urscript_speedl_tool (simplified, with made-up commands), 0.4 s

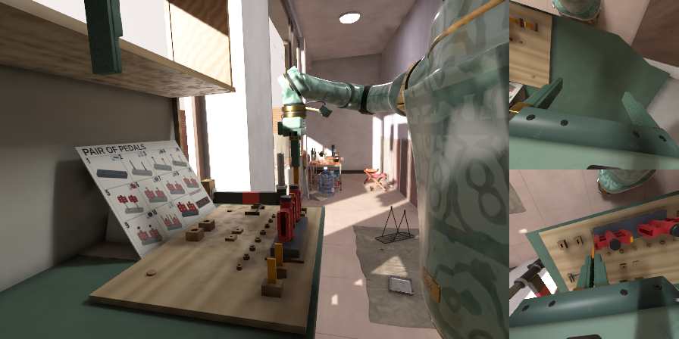R 110 86 752, 0 100 1, -29 1 -96, 4. L -127 -63 163, 0 100 0, -24 0 -97, 110. Base. Camera 1078, -1 13 99, 100 5 0

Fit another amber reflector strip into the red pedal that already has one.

right: speedl(in_tool([0.000, 0.012, 0.013, -0.01, -0.01, 0.00]), a=5)
right: rq_move(254)
left: speedl(in_tool([0.000, 0.000, 0.000, 0.00, 0.00, 0.00]), a=5)
left: rq_move(0)
set_base([0.000, 0.000, 0.000])
